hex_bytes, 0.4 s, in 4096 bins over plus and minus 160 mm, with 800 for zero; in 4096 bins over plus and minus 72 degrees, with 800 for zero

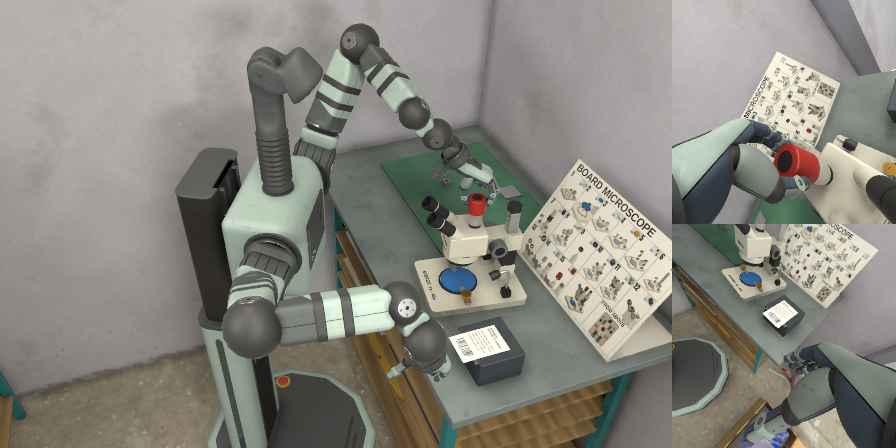R 104 956 721, -46 88 15, 82 35 44, 81, tips 13 -10 103, 18 89 104, 3 90 105, -11 90 102. L 300 927 1184, 6 100 0, -99 6 12, 34, tips 13 -15 104, 20 -61 105, 6 -61 105, -9 -36 47. Base. Camera 1209, -2 64 77, 100 4 0

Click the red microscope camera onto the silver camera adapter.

800800800800800800000800800800800800800800800800800800800801801826800800800C44800800800800800800800800800800800800800800800
